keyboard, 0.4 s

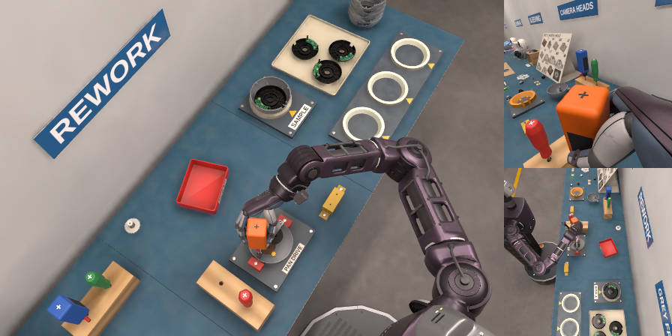R -30 948 270, -6 68 -73, -100 -1 7, 36, tips 12 13 104, 18 62 105, 4 62 105, -10 62 102, -23 60 92. Base. Camera 1177, -4 91 42, 100 4 0

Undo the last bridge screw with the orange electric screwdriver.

> a1 r15 s1 e1 x15
